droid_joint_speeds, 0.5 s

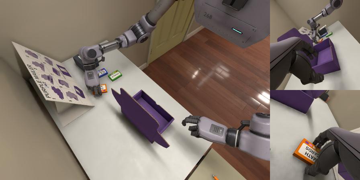R joints 17 22 78 57 -80 -69, 507 -333 16, 2 3 -100, 46 89 4, 64, tips 15 6 125, 24 87 126, 5 85 125, -11 40 66, -27 38 60. L joints -14 34 134 77 -72 -46, 344 182 167, 10 -33 -94, -28 90 -34, 52, tips 14 -13 124, 24 -80 126, 5 -81 125, -11 -40 66, -27 -38 59. Torso joints 556. Base. Camera 663 133 746, -38 -37 -85, -75 67 4

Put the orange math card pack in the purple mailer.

[0.00, 0.00, 0.00, 0.00, 0.00, 0.00, 0.60, 0.001, 0.009, -0.001, -0.001, -0.007, -0.002, 0.000, -0.007, -0.001, 0.000, -0.001, -0.003, 0.000, 0.000, 0.000, 0.00, 0.00, 0.00, 0.00, 0.00, 0.00, 0.46, 0.000, 0.000, 0.000, 0.000, 0.000, 0.000, 0.000, 0.000, 0.000, 0.000, 0.000, 0.000, 0.000, 0.000, 0.000, 0.000, 0.000, 0.000, 0.000]
